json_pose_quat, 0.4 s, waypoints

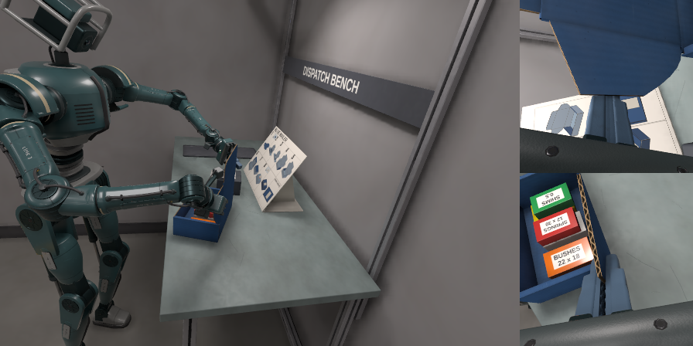R 595 -159 160, 16 72 -68, 98 -20 2, 2. L 611 176 172, 73 -61 -32, -24 21 -95, 0. Base. Camera 743 -903 648, -3 91 -41, 99 10 14
{"right": {"position": [0.595, -0.159, 0.160], "rotation": [0.247, -0.708, -0.582, -0.314], "gripper": 0.002}, "left": {"position": [0.611, 0.176, 0.172], "rotation": [0.249, -0.342, 0.737, -0.528], "gripper": 0.000}, "base": [0.000, 0.000, 0.000]}

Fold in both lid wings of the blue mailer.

{"right": {"position": [0.584, -0.154, 0.158], "rotation": [0.199, -0.786, -0.471, -0.347], "gripper": 0.003}, "left": {"position": [0.596, 0.166, 0.171], "rotation": [0.275, -0.381, 0.716, -0.517]}}
